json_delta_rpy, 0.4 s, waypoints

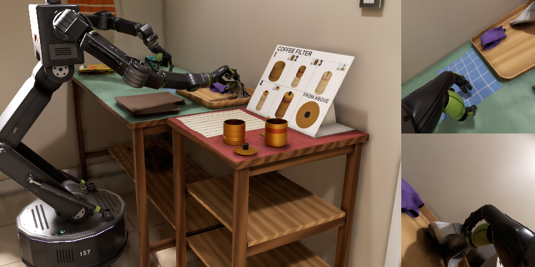R 727 -320 871, 84 -18 -51, 54 21 82, 0, tips 16 42 122, 23 58 125, 6 57 125, -10 42 56, -22 42 51. L 540 78 871, -13 -14 -98, -99 -1 13, 38, tips 15 -20 124, 24 -73 125, 6 -73 125, -10 -40 66, -21 -39 59. Base. Camera -260 -1911 1243, 43 85 -31, 89 -46 -1

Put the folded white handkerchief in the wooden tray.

{"right": {"position": {"x": -59.0, "y": 22.1, "z": -27.9}, "rotation": {"roll": 12.7, "pitch": 23.0, "yaw": -1.5}, "thumb": {"thumb_x": 1.9, "thumb_y": 19.6, "thumb_z": -8.9}, "index": {"index_x": -1.6, "index_y": -12.0, "index_z": -4.4}, "middle": {"middle_x": -0.8, "middle_y": -11.7, "middle_z": -6.0}, "ring": {"ring_x": -0.1, "ring_y": -0.3, "ring_z": 0.0}, "little": {"little_x": 0.4, "little_y": -0.1, "little_z": 0.6}}, "left": {"position": {"x": -0.1, "y": 0.1, "z": 0.1}, "thumb": {"thumb_x": 0.1, "thumb_y": -0.3, "thumb_z": 0.0}, "middle": {"middle_x": 0.0, "middle_y": 0.5, "middle_z": 0.0}, "ring": {"ring_x": 0.0, "ring_y": 0.0, "ring_z": 0.1}, "little": {"little_x": 0.0, "little_y": -0.4, "little_z": -0.3}}, "base": {"forward": 0.0, "left": 0.2, "turn_left": 0.0}}
